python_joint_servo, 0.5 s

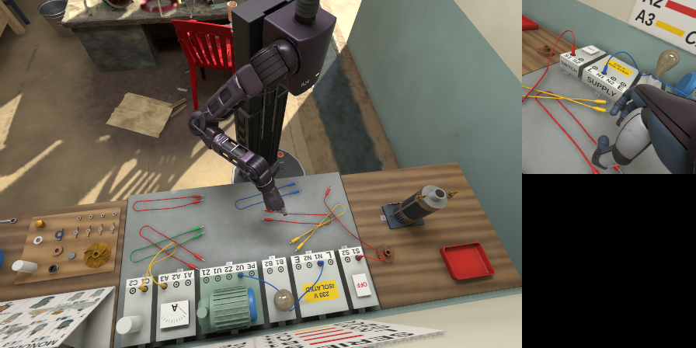R joints -36 36 21 128 34 -54 43, 330 -310 130, 16 33 -93, 90 -44 0, 21, tips 13 16 90, 14 62 92, 5 37 63, -8 33 56, -18 33 50. Torso joints 788. Base. Camera 495 -618 1026, -31 33 -89, 68 73 3
arm.servo_j([-0.630, 0.626, 0.362, 2.236, 0.599, -0.949, 0.756])
arm.gripper.move(0.021)
arm.move_thumb(0.013, 0.016, 0.090)
arm.move_index(0.014, 0.062, 0.092)
arm.move_middle(0.005, 0.037, 0.063)
arm.move_ring(-0.008, 0.033, 0.056)
arm.move_little(-0.018, 0.033, 0.050)
torso.move(0.788)
base.move(0.000, 0.000, 0.000)

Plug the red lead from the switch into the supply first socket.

arm.servo_j([-0.302, 0.582, -0.087, 2.114, 0.511, -0.956, 0.614])
arm.move_little(-0.018, 0.033, 0.051)
